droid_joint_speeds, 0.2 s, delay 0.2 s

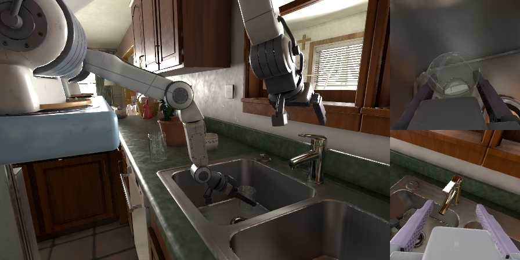R joints 8 38 122 -39 -40 15, 828 -159 411, 77 30 -56, 37 -93 0, 80. L joints -10 102 70 0 -47 0, 858 87 46, 80 -13 -58, -16 -99 0, 66. Torso joints 927. Camera 344 -543 503, 40 89 -21, 91 -42 -2

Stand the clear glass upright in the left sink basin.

[0.00, 0.00, 0.00, 0.00, 0.00, 0.00, 0.01, 0.00, 0.01, -0.01, 0.00, -0.01, -0.01, 0.00, 0.000]
